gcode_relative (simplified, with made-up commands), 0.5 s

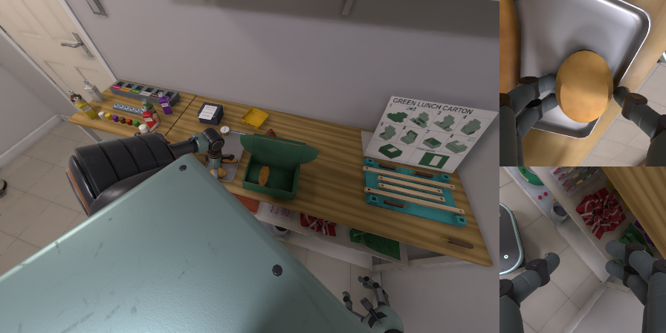R 316 -191 110, 45 40 -80, 89 -20 40, 47, tips 0 -33 145, 12 31 147, -12 32 146. L 304 485 22, -6 5 -100, -67 -74 0, 56, tips 0 41 145, 12 -33 146, -12 -32 147. Base. Head 46 57. Camera 100 51 766, 38 39 -84, 71 -70 0

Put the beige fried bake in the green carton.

T1 G91 G1 X0.0 Y0.0 Z0.0 A0.0 B0.0 C0.0 S47.6
T2 G91 G1 X0.3 Y-0.4 Z28.2 A0.0 B0.0 C0.0 S37.0
T2 M100 (thumb) 0.0 -3.9 -0.2
T2 M100 (index) 0.0 4.2 -0.6
T2 M100 (middle) 0.0 3.4 -0.4
